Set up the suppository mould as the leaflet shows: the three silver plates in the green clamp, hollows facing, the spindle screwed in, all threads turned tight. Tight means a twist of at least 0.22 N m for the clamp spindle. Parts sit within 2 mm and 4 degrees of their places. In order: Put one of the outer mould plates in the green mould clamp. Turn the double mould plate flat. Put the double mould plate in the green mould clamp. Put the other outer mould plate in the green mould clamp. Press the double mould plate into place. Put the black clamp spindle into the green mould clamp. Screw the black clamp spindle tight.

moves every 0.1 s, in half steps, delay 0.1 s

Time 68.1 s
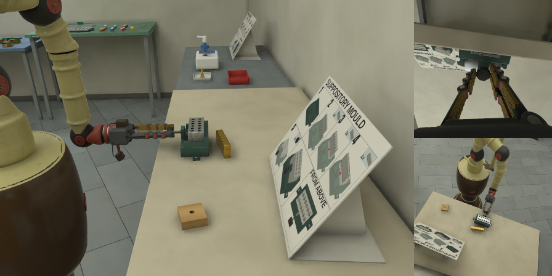C526 R464623506600500500500518598037e389520492

hold
R499496497462500499500
R499496497424500500500
R500498500404502499500
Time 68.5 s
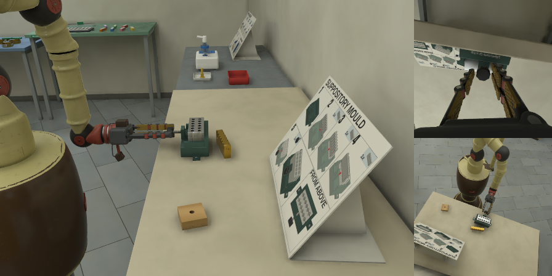C526 R464623506600500500500536593043e390519494

R500498500398502498500
R499498497393500500500
R497496496391500499500
R497496496391500499500
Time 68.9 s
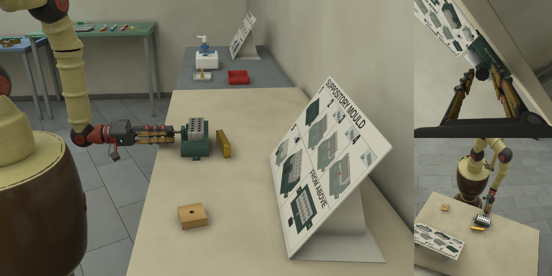C526 R464623506600500500500586551043e392519499

R499498497391500499500
R501496498391500499500
R499496497389500498500
R499498497390500497500
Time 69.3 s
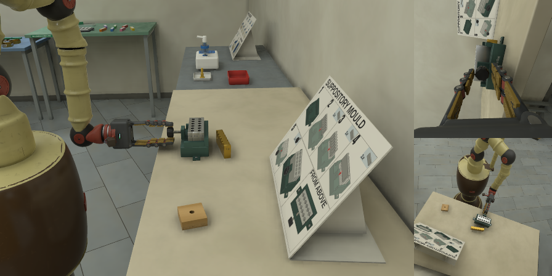C526 R464623506600501500499596473043e394518505

R498498499392500497500
R498498499391500499500
R499496497391500499500
R498496495391500499500
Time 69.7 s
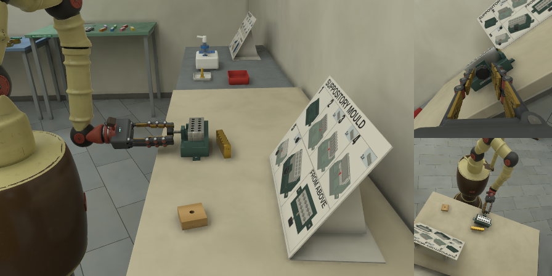C526 R464623506600501500500537407043e397519512

R499498497391500499500
R498498499391500499500
R498498499392500497500
R499496497390500497500
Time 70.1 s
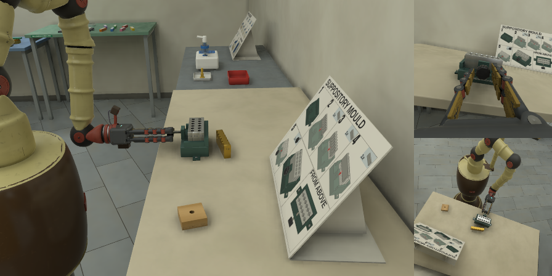C526 R464623506600501500500468405043e399519516

R500496496389500498500
R499496497391500499500
R499498497391500499500
R497498496391500499500
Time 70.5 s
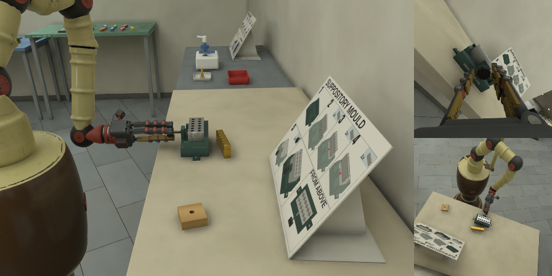C526 R464623506600500500500405468043e402520522

R499498497391500499500
R499496497391500499500
R499496497391502499500
R499496497392500497500
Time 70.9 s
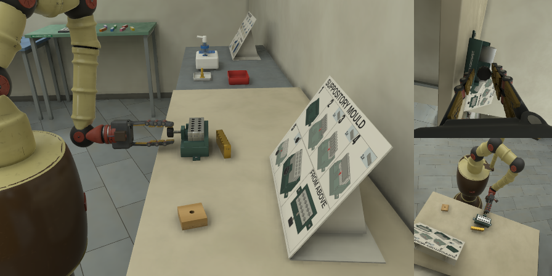C526 R464623506600501500501412547043e403521526

R499498497391500499477
R497498496406500500500
R498496499431500499500
R499496497461500498500
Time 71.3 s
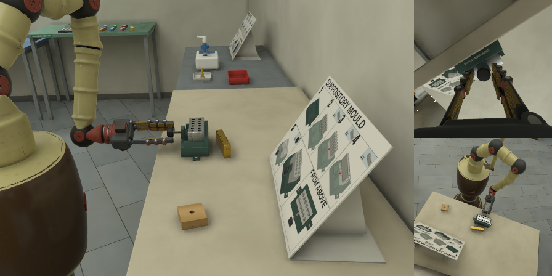C526 R464623506600501500501459591043e404521528

R499498497485500499500
hold
R497498496500500500500
hold
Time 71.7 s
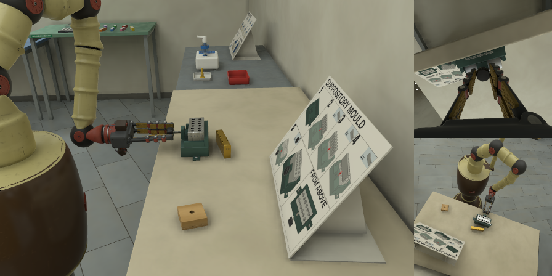C526 R464623506600500500500477597032e404522529

hold
R497498496545500500500
R499498497587500501500
R498498495606500502500
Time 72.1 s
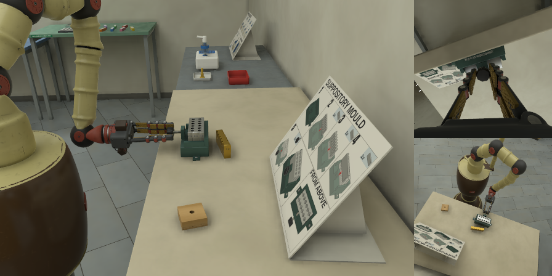C526 R464623506600500500500466594032e404522529

R498498495607500500500
R498498495607500500500
R499498493607500500500
R499500493609500501500
